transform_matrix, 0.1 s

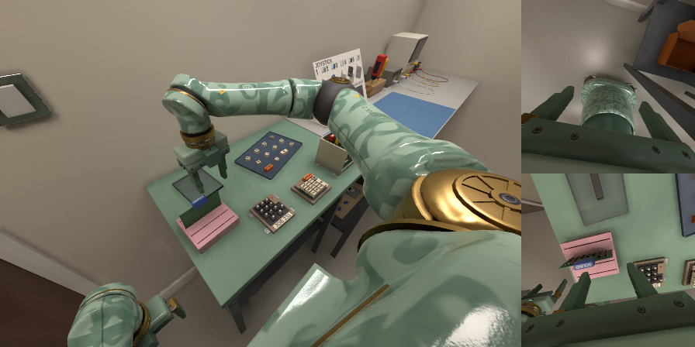R 471 -207 995, -5 -1 -100, 2 -100 0, 62. L 341 73 781, 0 0 -100, 0 -100 0, 110. Base. Head -44 44. Camera 134 -57 1357, 52 -50 -70, -69 -72 0
right matrix: 0.999 0.017 -0.047 0.471 0.017 -1.000 -0.006 -0.207 -0.047 0.005 -0.999 0.995; gripper: 0.062
left matrix: 1.000 0.000 -0.001 0.341 0.000 -1.000 0.001 0.073 -0.001 -0.001 -1.000 0.781; gripper: 0.110
base: 0.000 0.000 0.000
head: -0.767 0.769

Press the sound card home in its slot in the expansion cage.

right matrix: 0.999 0.017 -0.043 0.478 0.017 -1.000 0.001 -0.169 -0.043 -0.002 -0.999 0.988
left matrix: 1.000 0.000 0.000 0.341 0.000 -1.000 0.000 0.072 0.000 0.000 -1.000 0.781
head: -0.765 0.769
